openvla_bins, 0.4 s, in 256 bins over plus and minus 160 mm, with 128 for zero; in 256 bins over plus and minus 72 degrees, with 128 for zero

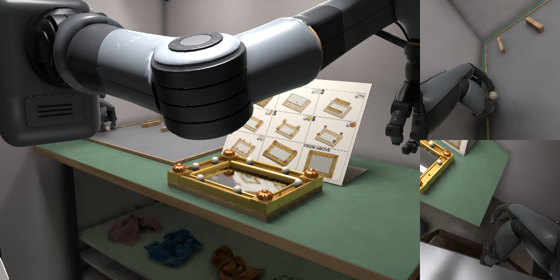R 289 16 614, -35 94 -3, 71 29 65, 28, tips 17 16 108, 27 77 109, 6 44 74, -13 40 66. L -421 -52 1681, 1 97 25, -41 23 -88, 15, tips 17 -25 123, 25 -68 125, 6 -44 75, -13 -40 66. Base. Camera 393, 1 -97 -25

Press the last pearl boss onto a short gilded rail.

128 128 128 128 128 128 75 128 128 128 128 128 128 128 128 128 128 128 128 128 128 128 128 128 128 14 128 124 128 128 132 128 128 129 129 128 128 129 128 128 128
